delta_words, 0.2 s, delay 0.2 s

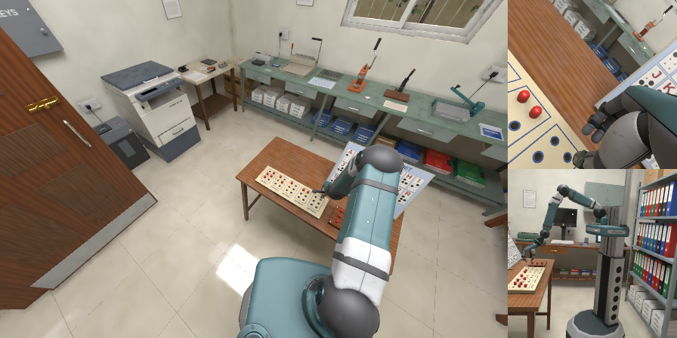R 408 873 518, 0 100 0, 41 0 91, 22, tips 14 28 124, 22 65 125, 4 66 125. Base. Camera 962, 0 78 63, 100 0 0

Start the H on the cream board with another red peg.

R right 74 down 2 near 56 cw 9 close 1t500501500i500500500m500500500 B500500500
